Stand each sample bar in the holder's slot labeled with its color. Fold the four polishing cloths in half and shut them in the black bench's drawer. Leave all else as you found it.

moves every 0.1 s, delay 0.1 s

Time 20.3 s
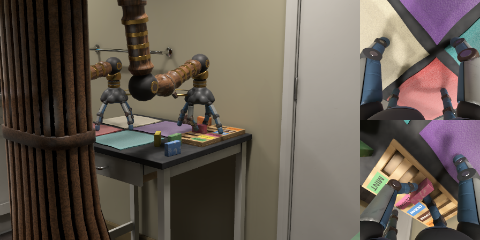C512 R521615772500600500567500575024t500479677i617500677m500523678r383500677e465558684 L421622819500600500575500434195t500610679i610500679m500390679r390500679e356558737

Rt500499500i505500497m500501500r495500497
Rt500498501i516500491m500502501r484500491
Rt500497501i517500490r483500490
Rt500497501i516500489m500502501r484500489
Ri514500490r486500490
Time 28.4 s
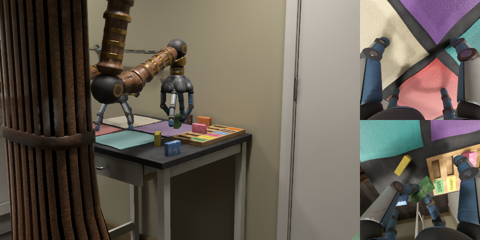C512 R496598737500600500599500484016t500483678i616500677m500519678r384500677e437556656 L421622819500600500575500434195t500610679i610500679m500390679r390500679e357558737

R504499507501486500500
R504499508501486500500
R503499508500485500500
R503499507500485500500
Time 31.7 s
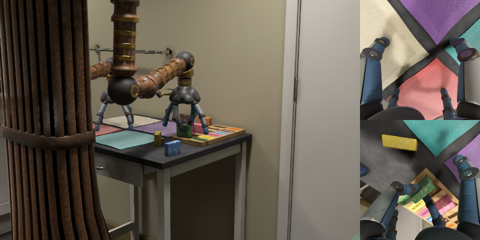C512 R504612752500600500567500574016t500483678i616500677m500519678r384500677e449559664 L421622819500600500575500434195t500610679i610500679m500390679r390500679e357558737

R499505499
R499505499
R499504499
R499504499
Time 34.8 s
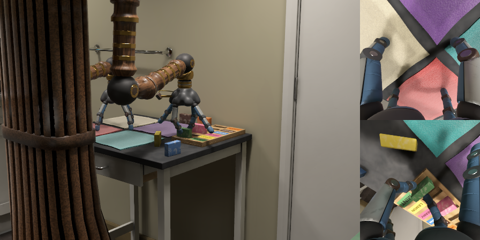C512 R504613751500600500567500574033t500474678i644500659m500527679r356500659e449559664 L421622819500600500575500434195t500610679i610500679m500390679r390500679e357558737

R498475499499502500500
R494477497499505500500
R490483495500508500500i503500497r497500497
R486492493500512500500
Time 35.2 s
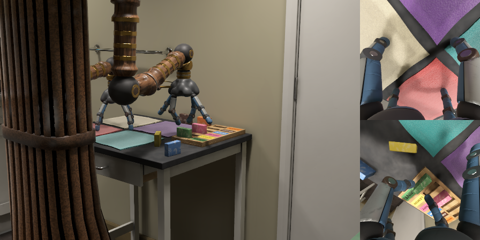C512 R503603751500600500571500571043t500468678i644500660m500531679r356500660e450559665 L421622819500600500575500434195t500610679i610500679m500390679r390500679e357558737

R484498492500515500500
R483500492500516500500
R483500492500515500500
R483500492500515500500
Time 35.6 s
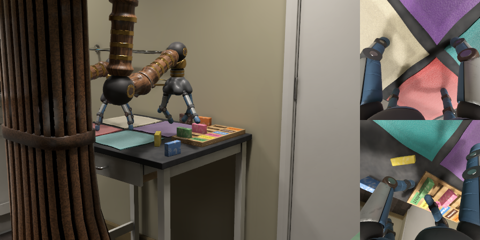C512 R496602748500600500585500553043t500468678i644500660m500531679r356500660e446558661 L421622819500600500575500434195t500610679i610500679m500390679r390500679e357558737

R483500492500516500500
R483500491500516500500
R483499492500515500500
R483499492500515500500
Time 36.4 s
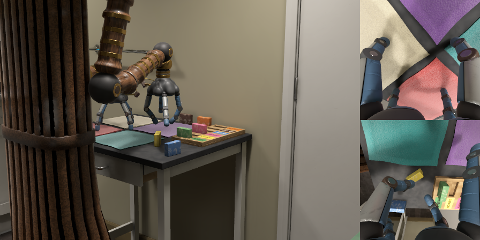C512 R481602741500600500600500508043t500468678i644500660m500531679r356500660e435555652 L421622819500600500575500434195t500610679i610500679m500390679r390500679e357558737

R486506493500513500500
R491518495500508500500
R495526497500504500500
R498527498
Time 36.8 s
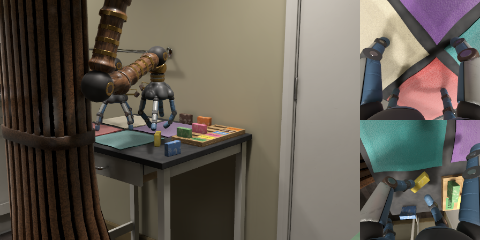C512 R476607739500600499600500492043t500468678i644500660m500531679r356500660e430553648 L421622819500600500575500434195t500610679i610500679m500390679r390500679e357558737

R500523499
R500518499
R499511499
hold
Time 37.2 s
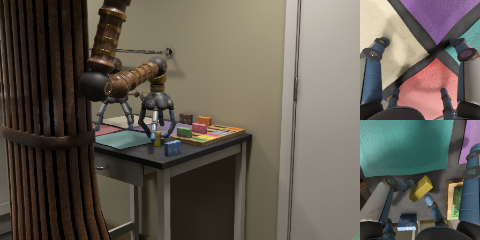C512 R476616739500600499600500491043t500468678i644500660m500531679r356500660e429553647 L421622819500600500575500434195t500610679i610500679m500390679r390500679e357558737

hold
Rt500502500i502500498m500498500r498500498
R500500499t500507500m500492500
Rt500511500m500489500
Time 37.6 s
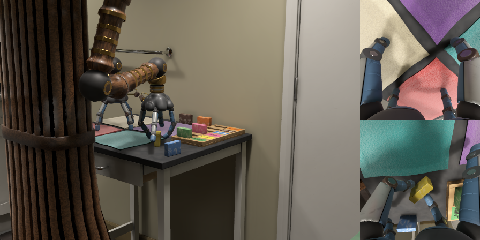C512 R476617739500600499600500491041t500469678i643500660m500530679r357500660e428553647 L421622819500600500575500434195t500610679i610500679m500390679r390500679e357558737

Rt500511500i503500497m500488500r497500497
Rt500511500m500489500
Rt500503498i503500497m500494497r497500497
Rt500507495i500500499m500487492r500500499
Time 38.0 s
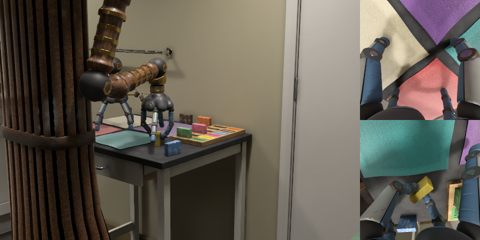C512 R476617739500600499600500491018t500481680i642500661m500519680r358500661e428553647 L421622819500600500575500434195t500610679i610500679m500390679r390500679e357558737

Rt500513491i496500503m500479486r504500503
Rt500514491i494500505m500480487r506500505
Rt500515492i495500504m500480488r505500504
Ri496500503r504500503
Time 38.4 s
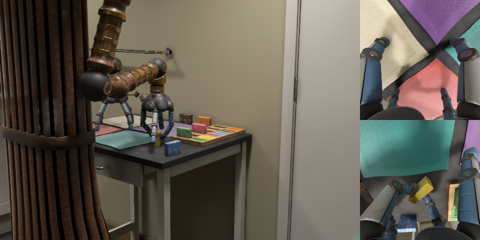C512 R476617739500600499600500491016t500482677i634500667m500517678r366500667e428553647 L421622819500600500575500434195t500610679i610500679m500390679r390500679e357558737

Ri496500502r504500502
Ri497500502r503500502
Ri498500501r502500501
Ri495500503r505500503
R499498499
R499494499
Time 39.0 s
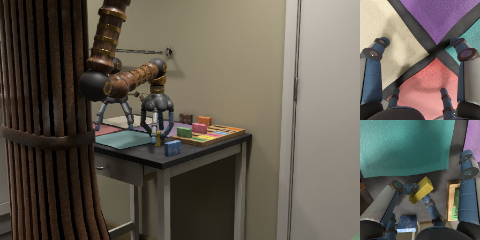C512 R476617739500600499600500491016t500482678i628500671m500517678r372500671e428553647 L421622819500600500575500434195t500610679i610500679m500390679r390500679e357558737

R500488499i496500502r503500502
R500481499
R500475499500499500500
R499469500i497500501
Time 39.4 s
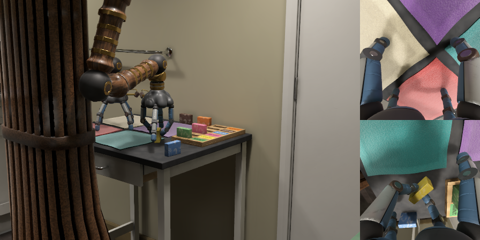C512 R476612739500600500600500491016t500482678i623500674m500517678r376500674e428553647 L421622819500600500575500434195t500610679i610500679m500390679r390500679e357558737

R500465500500499500500i497500501r499500499
R505469502500496500500i497500501
R510477505499492500500i496500502r500500499
R515487509499489500500r502500501
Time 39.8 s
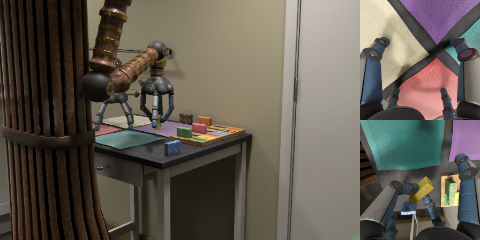C512 R477599739500600500600500495016t500482678i619500676m500517678r376500674e431554649 L421622819500600500575500434195t500610679i610500679m500390679r390500679e357558737

R519496512500486500500i497500501r504500502
R521500513500485500500r505500502
R521499513500485500500
R520499513500485500500r503500501
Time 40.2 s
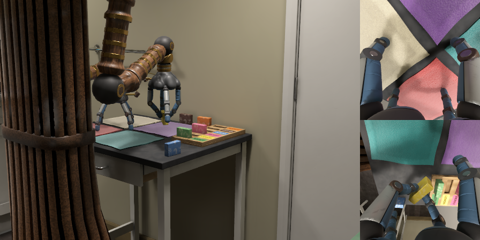C512 R484596744501600500599500515016t500482678i615500677m500517678r380500675e439557656 L421622819500600500575500434195t500610679i610500679m500390679r390500679e357558737

R521499512500485500500r503500501
R521499512500485500500
R521499513500485500500
R521500513501485500500
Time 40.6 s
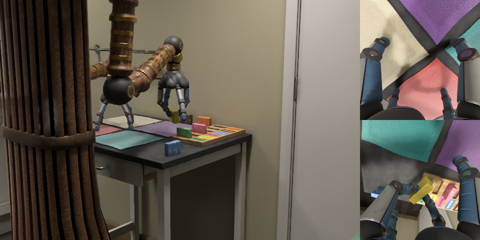C512 R494595750500600499593500537016t500482678i615500677m500517678r384500677e447559664 L421622819500600500575500434195t500610679i610500679m500390679r390500679e357558737

R520500512501485500500
R521499512500485500500
R521499512500485499500
R520499513500485499500
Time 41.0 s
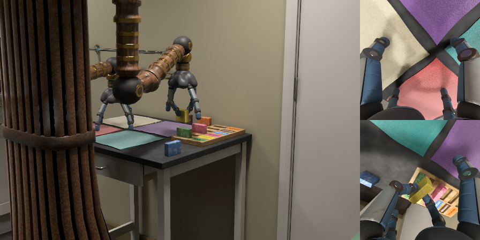C512 R503596756500600499582501558016t500482678i615500677m500517678r384500677e454559672 L421622819500600500575500434195t500610679i610500679m500390679r390500679e357558737

R519500512500486500500
R514509508501490500500
R508520504501494500500
R503524501
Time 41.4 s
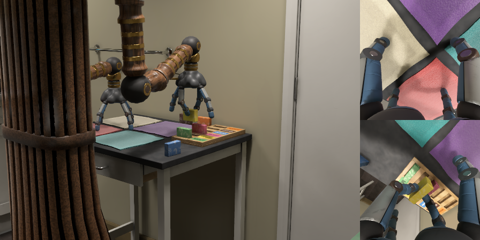C512 R511597761500600499568500573016t500482678i615500677m500517678r384500677e459559677 L421622819500600500575500434195t500610679i610500679m500390679r390500679e356558737

R500523499
R499519499
R499514499
R500507499500500499500
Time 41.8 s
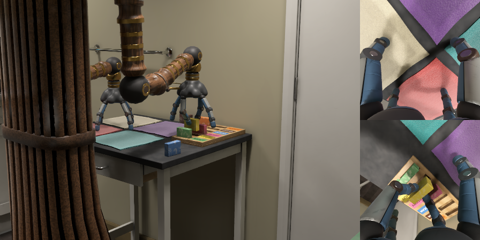C512 R512608762500600500567501575016t500482678i615500677m500517678r384500677e458559676 L421622819500600500575500434195t500610679i610500679m500390679r390500679e356558737

hold
hold
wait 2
R499500499t500515491m501481489
R499502499
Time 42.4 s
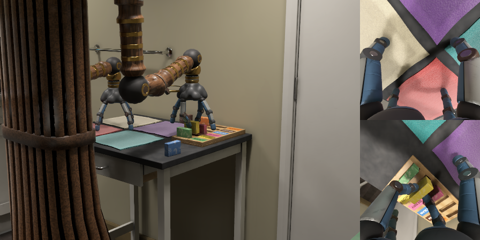C512 R512610762500600499567500575016t500482678i615500677m500517678r384500677e458559676 L421622819500600500575500434195t500610679i610500679m500390679r390500679e356558737

R499503499
R500504499
R500504500
R500504500
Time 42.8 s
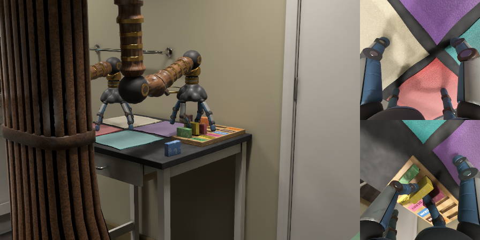C512 R512611762500600499567500575016t500482678i615500677m500518678r384500677e457559675 L421622819500600500575500434195t500610679i610500679m500390679r390500679e356558737

R499504499
R499504499
R499504499
R499505498
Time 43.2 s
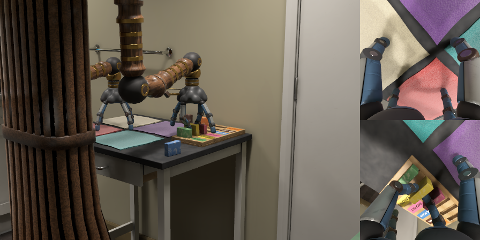C512 R512613762501600500567500575016t500482678i615500677m500518678r384500677e457559675 L421622819500600500575500434195t500610679i610500679m500390679r390500679e357558737

R500499499500500500500
hold
hold
R499499499
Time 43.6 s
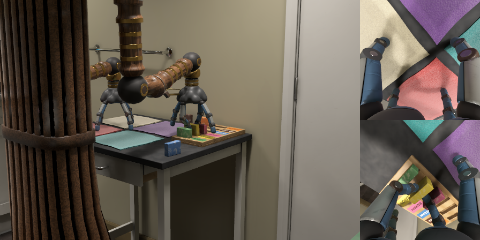C512 R512613762501600500567499575016t500482678i615500677m500518678r384500677e457559675 L421622819500600500575500434195t500610679i610500679m500390679r390500679e357558737

hold
hold
hold
R499500499500500501500
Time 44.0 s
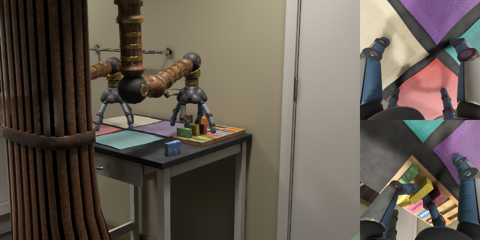C512 R512613762501600500567499575016t500482678i615500677m500518678r384500677e457559675 L421622819500600500575500434195t500610679i610500679m500390679r390500679e356558737

R499501499
R499503499
R499504498
R499506498499499501500
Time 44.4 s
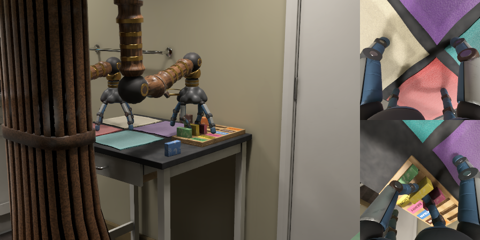C512 R512613762501600500567499575016t500482678i615500677m500517678r384500677e457559675 L421622819500600500575500434195t500610679i610500679m500390679r390500679e357558737

R500506499
R500505499
R499503498
Rm500480488
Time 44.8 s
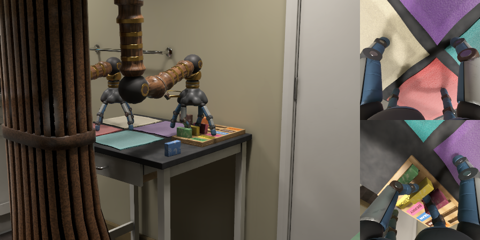C512 R513615762500600500566501575016t500483677i615500677m500518678r384500677e457559675 L421622819500600500575500434195t500610679i610500679m500390679r390500679e357558737

hold
hold
R500499499
hold
hold
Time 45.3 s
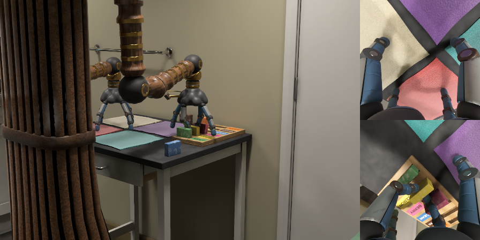C512 R513615762499600499566501575016t500483677i615500677m500519678r384500677e458559676 L421622819500600500575500434195t500610679i610500679m500390679r390500679e356558737

hold
hold
R499500499t500507496m500489494
Rt500499500m500499500
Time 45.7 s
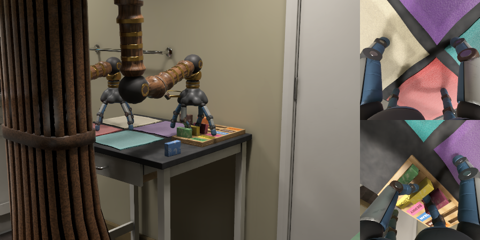C512 R513615762500600499566501575016t500483677i615500677m500519678r384500677e457559675 L421622819500600500575500434195t500610679i610500679m500390679r390500679e356558737

Rm500501500
Rt500498500m500501500
Rt500498500m500501499
Rt500497500m500502499
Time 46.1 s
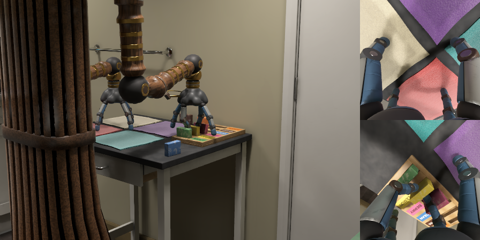C512 R513615762499600499566501575020t500482677i615500677m500521679r384500677e458559675 L421622819500600500575500434195t500610679i610500679m500390679r390500679e356558737

Rt500495500m500503499
Rt500494501m500503500
Rm500502500
Rt500496501
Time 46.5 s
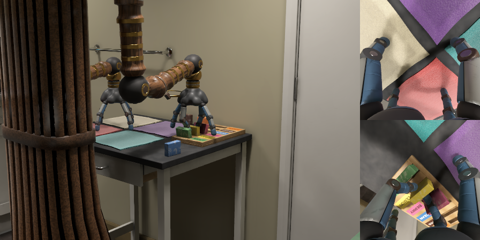C512 R513615762499600499566501575027t500477677i615500677m500523678r384500677e458559676 L421622819500600500575500434195t500610679i610500679m500390679r390500679e356558737

hold
Rt500500501m500501501
Rt500502500
hold
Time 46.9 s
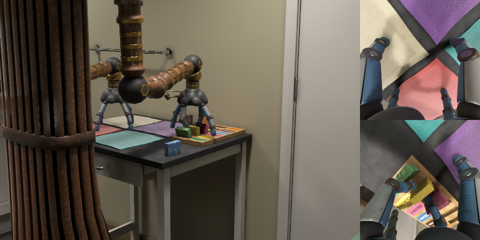C512 R513615762500600499566501575029t500475678i615500677m500524678r384500677e457559675 L421622819500600500575500434195t500610679i610500679m500390679r390500679e356558737

hold
R499496499t500501500
R499491499
R499485499i502500499r498500499
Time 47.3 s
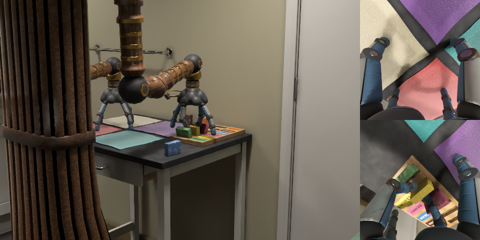C512 R512614762500600499566501575028t500477677i615500677m500524679r384500677e457559675 L421622819500600500575500434195t500610679i610500679m500390679r390500679e356558737

R499480499t500497500i509500496m500503500r491500496
R499477499t500492501i517500491m500507500r481500490
R499476498500502501500t500492501i517500490r480500488
R498482492500506501500i516500489r484500489
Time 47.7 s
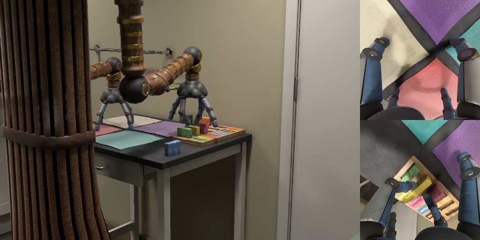C512 R512606762500600500566500575037t500472678i627500671m500528679r371500670e458559676 L421622819500600500575500434195t500610679i610500679m500390679r390500679e356558737

R496490486500509500500i514500490r488500491
R493496482499512500500i510500492r492500493
R492498479499515500500i506500495r495500496
R493499478500516500500
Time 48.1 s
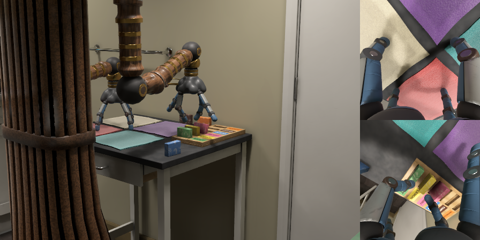C512 R510602756499600499577501564043t500469678i643500660m500531679r357500660e456559673 L421622819500600500575500434195t500610679i610500679m500390679r390500679e356558737

R493500479500516500500r496500496
R493500479500516500500i505500496r498500498
R493500479500515500500
R493499478499515500500i503500497r497500497
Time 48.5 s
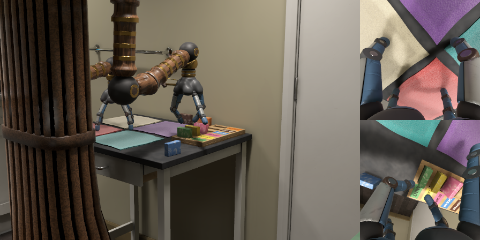C512 R507602747499600500590501543043t500469678i645500659m500531679r356500660e449559666 L421622819500600500575500434195t500610679i610500679m500390679r390500679e357558737

R492499478499515500500
R492499479500516500500
R492500479500516500500
R492500478499515500500
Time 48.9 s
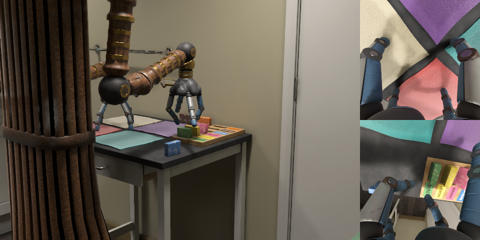C512 R504601737499600500598501520043t500469678i646500657m500531679r356500660e442558660 L421622819500600500575500434195t500610679i610500679m500390679r390500679e357558737

R493500478499515500500
R493500478500516500500
R493499478500516500500
R492499479499515500500
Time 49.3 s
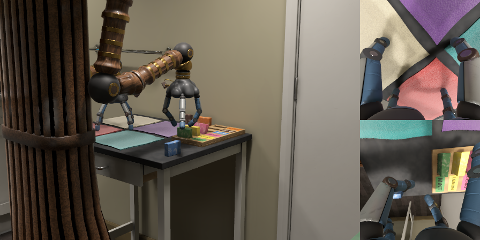C512 R501602728499600500600501496043t500469678i646500657m500531679r356500660e434556654 L421622819500600500575500434195t500610679i610500679m500390679r390500679e357558737

R492499479499515499500
R492500478500515499500
R493500478500516500500e483492488
R493500479500516500500e486492488
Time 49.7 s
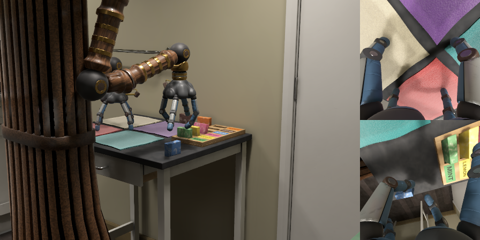C512 R498601719499600500596501472043t500469678i646500657m500531679r356500660e425552650 L421622819500600500575500434195t500610679i610500679m500390679r390500679e357558737

R493499478499515500500e487492485
R492500478499515500500e489492482
R492500479500515500500e490491481
R493499479500515500500e486490485
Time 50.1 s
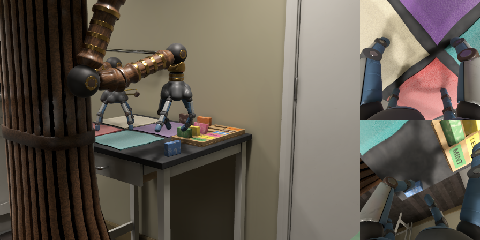C512 R495601710499600500587500450043t500469678i646500657m500531679r356500660e419549643 L421622819500600500575500434195t500610679i610500679m500390679r390500679e357558737

R493500478500515500500e486489486
R493504481500514500500e490490484
R495509485499510500500e492492487
R497517491499506500500e493495494
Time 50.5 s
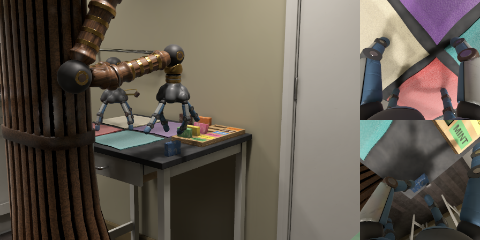C512 R492603701499600500574501433043t500469678i646500657m500531679r356500660e414544636 L421622819500600500575500434195t500610679i610500679m500390679r390500679e357558737

R498523496
R499524499
R500521500
R500516500
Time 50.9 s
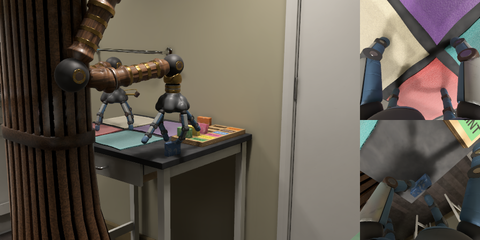C512 R492612700498600499572500430043t500469678i646500657m500531679r356500660e412543635 L421622819500600500575500434195t500610679i610500679m500390679r390500679e357558737

R499511499
R499506499
hold
hold
